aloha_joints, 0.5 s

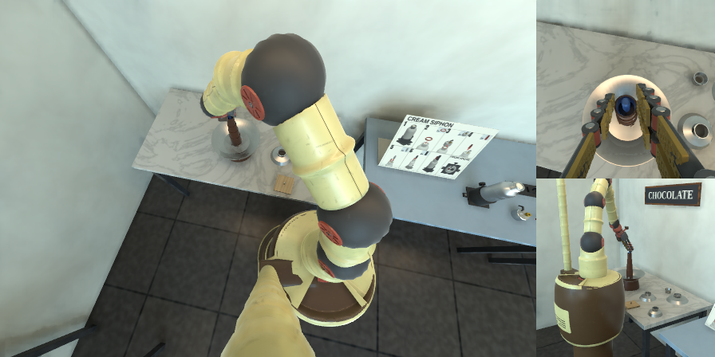R joints -39 20 25 95 -65 22 -86, 632 364 352, 58 2 -82, 4 -100 0, 32. Torso joints 325. Camera 33 196 1069, 36 -1 -93, -1 -100 0
[-0.680, 0.355, 0.436, 1.657, -1.136, 0.392, -1.494, 0.24, 0.325]

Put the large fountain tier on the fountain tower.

[-0.685, 0.266, 0.433, 1.741, -1.117, 0.400, -1.507, 0.54, 0.325]
